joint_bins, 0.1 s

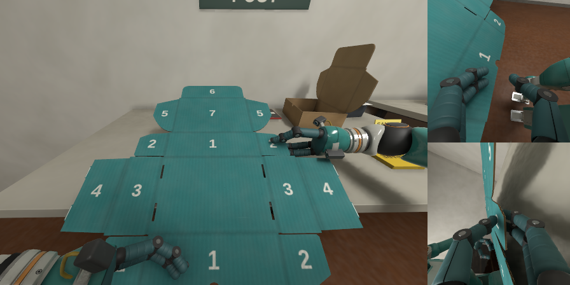R joints 36 43 -27 67 135 -64 58, 525 -168 870, 22 96 -16, 39 -23 -89, 2, tips 0 -10 146, 12 10 147, -12 8 147. L joints 10 50 -42 123 70 -40 45, 267 57 776, 13 -81 -58, -99 -15 -1, 34, tips 0 26 145, 12 -25 146, -12 -25 147. Torso joints 480. Base. Head 0 30. Camera 198 0 1060, 87 0 -50, 0 -100 0

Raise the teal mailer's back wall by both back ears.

128 128 128 128 128 128 128 0 128 128 128 128 126 128 128 130 127 128 128 128 129 128 128 128 73 128 128 128 128 128 128 128 128 129 128 128 128 128 128 128
